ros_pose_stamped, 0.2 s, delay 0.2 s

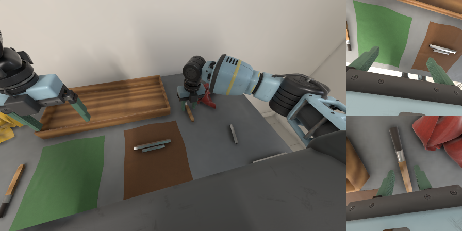R 556 -197 25, 0 1 -100, 0 -100 -1, 44. L 431 217 220, 0 0 -100, 0 -100 0, 110. Base. Head -14 52. Camera 160 -19 499, 60 -15 -78, -25 -97 0
right_pose: {position: {x: 0.5563, y: -0.1966, z: 0.0255}, orientation: {x: -1.000, y: 0.001, z: -0.001, w: 0.007}}
right_gripper: {position: 0.0443}
left_pose: {position: {x: 0.4310, y: 0.2166, z: 0.2198}, orientation: {x: 1.000, y: 0.000, z: 0.000, w: 0.000}}
left_gripper: {position: 0.1100}
base: {forward: 0.0000, left: 0.0000, turn_left: 0.000}
head: {pan: -0.250, tilt: 0.901}

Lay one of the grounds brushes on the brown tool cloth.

right_pose: {position: {x: 0.5565, y: -0.1965, z: 0.0166}, orientation: {x: -1.000, y: 0.006, z: 0.000, w: 0.003}}
base: {forward: -0.0003, left: 0.0000, turn_left: 0.000}
